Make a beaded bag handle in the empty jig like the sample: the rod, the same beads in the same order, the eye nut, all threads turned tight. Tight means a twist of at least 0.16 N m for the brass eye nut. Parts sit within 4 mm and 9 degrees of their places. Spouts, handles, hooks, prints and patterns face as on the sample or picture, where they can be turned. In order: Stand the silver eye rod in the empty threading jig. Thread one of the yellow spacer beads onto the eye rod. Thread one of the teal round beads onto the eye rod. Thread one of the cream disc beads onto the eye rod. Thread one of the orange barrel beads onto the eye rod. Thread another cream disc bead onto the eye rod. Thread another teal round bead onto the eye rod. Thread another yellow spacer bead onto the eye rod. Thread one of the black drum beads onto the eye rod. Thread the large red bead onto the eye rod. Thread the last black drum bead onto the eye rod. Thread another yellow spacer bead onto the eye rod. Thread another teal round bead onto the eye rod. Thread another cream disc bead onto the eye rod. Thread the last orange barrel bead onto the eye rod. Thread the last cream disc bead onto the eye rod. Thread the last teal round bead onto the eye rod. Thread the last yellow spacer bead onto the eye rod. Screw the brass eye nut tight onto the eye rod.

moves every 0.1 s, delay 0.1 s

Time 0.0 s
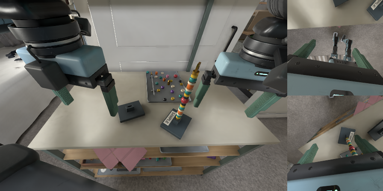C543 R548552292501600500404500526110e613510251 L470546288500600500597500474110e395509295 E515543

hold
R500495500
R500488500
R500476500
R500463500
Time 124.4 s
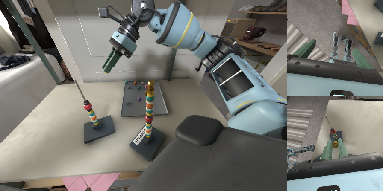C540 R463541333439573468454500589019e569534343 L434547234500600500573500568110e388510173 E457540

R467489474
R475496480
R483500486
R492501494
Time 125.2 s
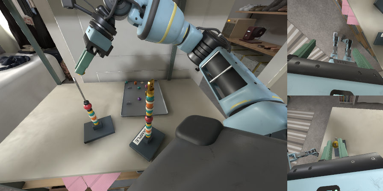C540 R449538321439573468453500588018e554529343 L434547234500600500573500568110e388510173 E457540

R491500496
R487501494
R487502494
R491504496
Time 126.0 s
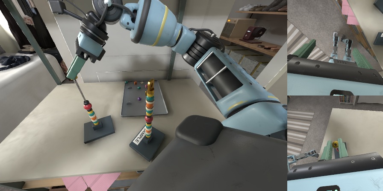C540 R443540319439573468453499588018e549529343 L434547234500600500573500568110e388510173 E457540

R500519499
R501531500
R501540501e508516503
R500541500e506514502
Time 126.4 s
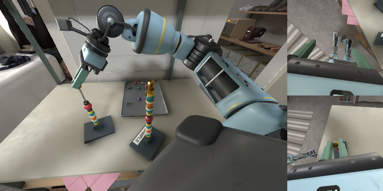C540 R443551318439573468453500588019e550533344 L434547234500600500573500568110e388510173 E457540

R500535500
R500525500
R501517500500500499513
R500506500
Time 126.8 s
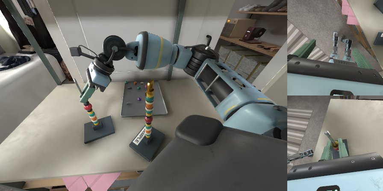C540 R443565319439573468453500588019e552540345 L434548234500600500573500568110e388510173 E457540

hold
R500500500
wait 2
R507499504
R515499508500500500503
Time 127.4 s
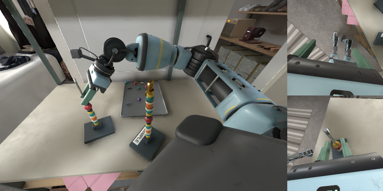C540 R443566319440573468453500588032e552541345 L434548234500600500573500568110e388510173 E457540

R526500516
R532502525500501500500
R531508536500503500500
R525515543500503500500
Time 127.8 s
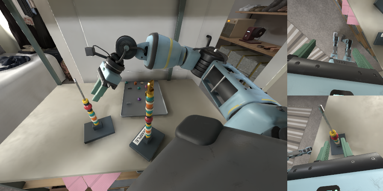C540 R453566326439573469454500589035e563542345 L434548234500600500573499568110e388510174 E457540

R522519547500504500500
R521520547500505500500
R521520547500505500500e515505497
R521519547500504500500
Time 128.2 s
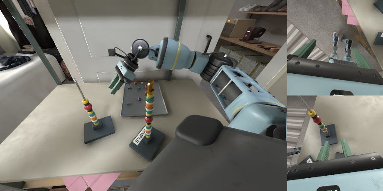C540 R463574345437573472459500591035e572547343 L434548234500600500573500568110e388510173 E457540

R522519547500504500500
R521519547500505499500
R521519547501505499500
R521520547501505500500
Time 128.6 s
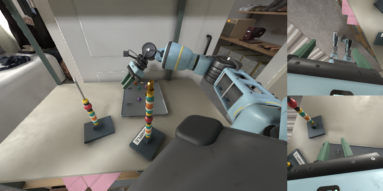C540 R472581366436573476465500594035e576549343 L434548234500600500573500568110e388510173 E457540

R521520547500505500500
R521519547500505500500
R521519547501505500500
R520520545501504500500
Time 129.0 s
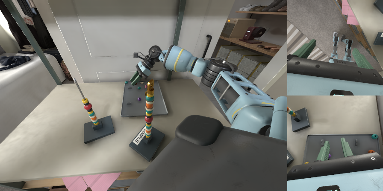C540 R481590386434573481472500596035e574553343 L434548234500600500573500568110e388510173 E457540

R517523537500503499500
R512526526500503499500
R506524514
R502519506501501500500
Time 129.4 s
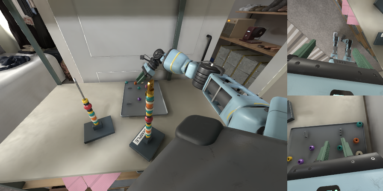C540 R488601402434573484477501597035e564557344 L434548234500600500573500568110e388510173 E457540

R500510502
hold
hold
R500500500
R500501500
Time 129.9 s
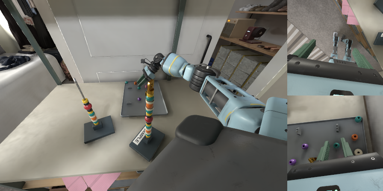C540 R488605403433573485477500597035e563559344 L434548234500600500573500568110e388510173 E457540

R500505500
R500509499
R500514499
R500516499
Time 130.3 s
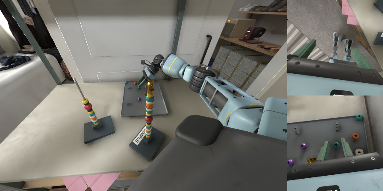C540 R488608403433573485477500597035e563559344 L434548234500600500573500568110e388510173 E457540

R499514499
R499509499
R500505500
hold
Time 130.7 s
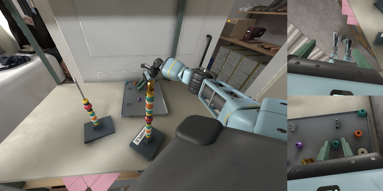C540 R488613403433573485477500597035e562562343 L434548234500600500573500568110e388510173 E457540

hold
R500500500500500500483
hold
hold
hold
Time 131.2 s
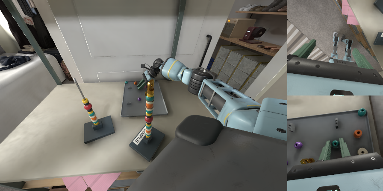C540 R488613403433573485477500597022e562562343 L434548234500600500573500568110e388510173 E457540

hold
R500500500500500500494
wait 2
R500492500
R500482499e506488502
R498469496
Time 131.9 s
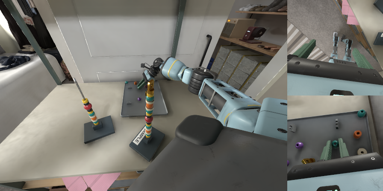C540 R488611403433573485478500597021e562562343 L434548234500600500573500568110e388510173 E457540

R495461491500499500500
R490458480500498500500
R485461470499497500500
R482464464499496500500
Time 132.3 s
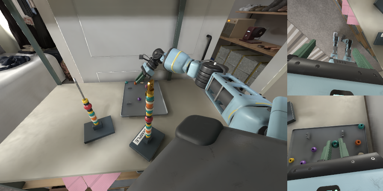C540 R485595397434573484476499597021e568554344 L434548234500600500573500568110e388510173 E457540

R481465462500495500500
R481465461500495500500
R480465461499495501500
R480466461499496501500
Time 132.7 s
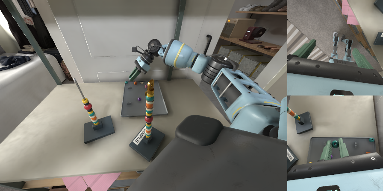C540 R477579380435573480470500595021e574549343 L434548234500600500573500568110e388510173 E457540

R480466461500496500500e499485500
R481465461500496500500
R480465461499495500500
R480466462499495500500
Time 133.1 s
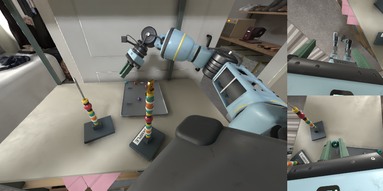C540 R469564363436573476464499593021e573543343 L434548234500600500573500568110e388510174 E457540

R480466462500495500500
R481465462500496500500
R481465461500496501500
R481467461500496501500e482481500 Le500500500
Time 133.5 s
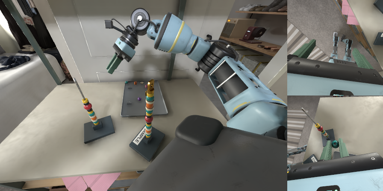C540 R461549347438573472458500591021e567538344 L434548234500600500573500568110e388510173 E457540

R480470461500496500500
R480478460499497500500
R481488462499498500500
R485496470
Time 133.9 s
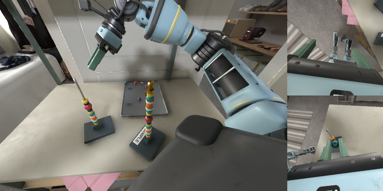C540 R453538329440573468454500589021e558530344 L434548234500600500573500568110e388510174 E457540

R489499480
R495501490
hold
hold
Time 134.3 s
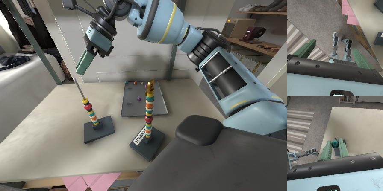C540 R449538322440573468453500588021e554529343 L434548234500600500573500568110e388510174 E457540

R500500500
hold
R495500498
R490500496
R487501495
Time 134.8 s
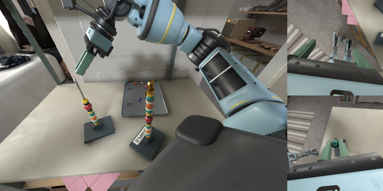C540 R448538322440573468453500588021e553529343 L434548234500600500573500568110e388510173 E457540

R487502494
R491504496
R496506497
R499508499
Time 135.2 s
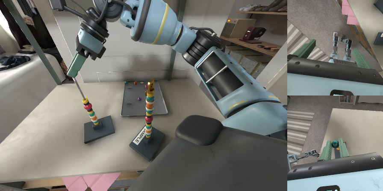C540 R443539319440573468453500588021e549529343 L434548234500600500573500568110e388510173 E457540

R499509499e503499500
R499512500e504503501
R500516500e504508502
R500528500e505514503
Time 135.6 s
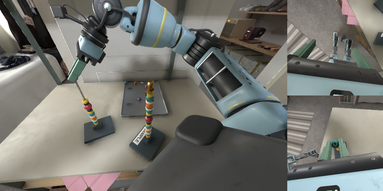C540 R443543319440573468453500588021e549530343 L434548234500600500573500568110e388510174 E457540

R500537500e506516503
R501537500
R501530500
R500521500
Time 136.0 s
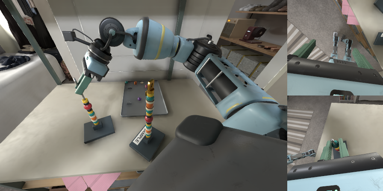C540 R443558319440573468453500588021e552537345 L434547234500600500573500568110e388510173 E457540

R500514500500500500513
R500506500
hold
hold
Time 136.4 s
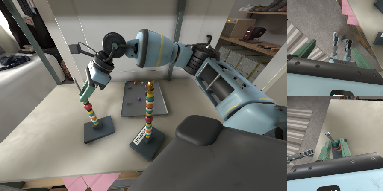C540 R443563319439573468453500588034e552539345 L434547234500600500573500568110e388510173 E457540

R500500500
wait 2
R506499503
R514499507
R525500514
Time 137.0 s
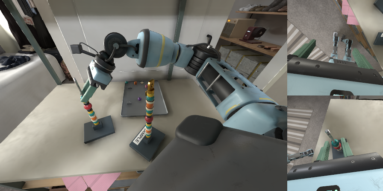C540 R445563320439573468453500588034e554539345 L434547234500600500573500568110e389510173 E457540

R533502520500502500500
R536508526500505500500
R536516530500507500500e541505494
R535520532500508499500
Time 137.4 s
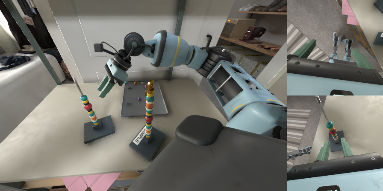C540 R460567331437573472459500591034e571542344 L434548234500600500573500568110e388510173 E457540

R534521532500509499500
R534522533500509500500
R535521533500510500500
R534521533500510500500
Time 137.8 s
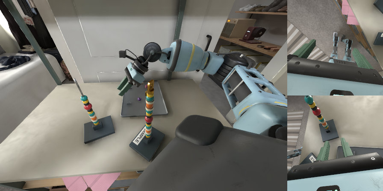C540 R475576346434573481472500596034e587546339 L434548234500600500573500568110e388510173 E457540

R534521533501509500500
R534521533501509500500
R534521533500509499500
R535522533500509499500
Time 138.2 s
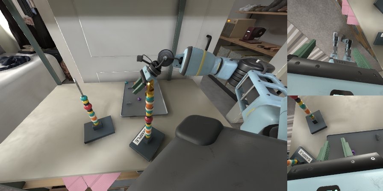C540 R487584358432573489484500599034e596548335 L434548234500600500573500568110e388510173 E457540

R535521533500510500500
R534521533500510500500
R532522531500509500500
R525525524500506500500
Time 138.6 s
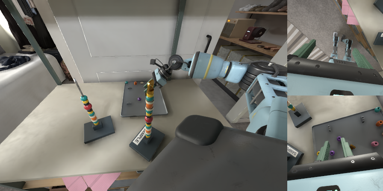C540 R503594374431573499499500600034e605549329 L434548234500600500573500568110e388510173 E457540

R517527516500504499500
R509523508500503499500
R503517503
R501509501
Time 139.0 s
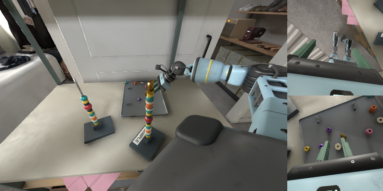C540 R508603379432573502504500600034e606550328 L434548234500600500573500568110e388510173 E457540

hold
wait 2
R499505500
R499511500
R500515500
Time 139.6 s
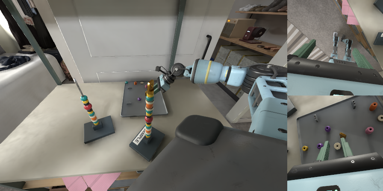C540 R508606379432573502504500600034e605550329 L434548234500600500573500568110e388510174 E457540

R500516501
R500514501
R500510500
R500505500
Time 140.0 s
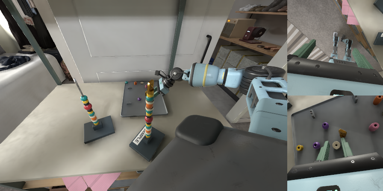C540 R508612379432573502504500600034e604552330 L434548234500600500573500568110e388510173 E457540

hold
hold
R500500500500500500485
hold
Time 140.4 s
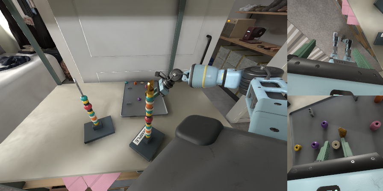C540 R508613379432573502504500600034e604552330 L434548234500600500573500568110e388510174 E457540

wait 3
R500500500500500500495
hold
hold
R500493500
R500484499
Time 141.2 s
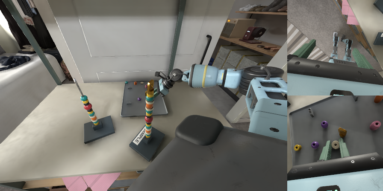C540 R508613379432573502504500600024e604552330 L434548234500600500573500568110e388510174 E457540

R498471498
R494462495500498500500
R486459488500496500500
R479461481500494500500
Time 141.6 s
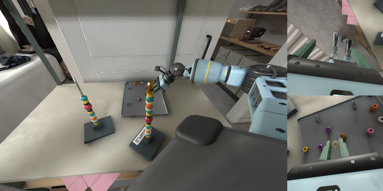C540 R507602378432573502503500600024e605550329 L434548234500600500573500568110e388510174 E457540

R473463476500492501500e492494507
R471464474500491501500e488493509
R470464473500491500500e486493510
R471466472500492500500
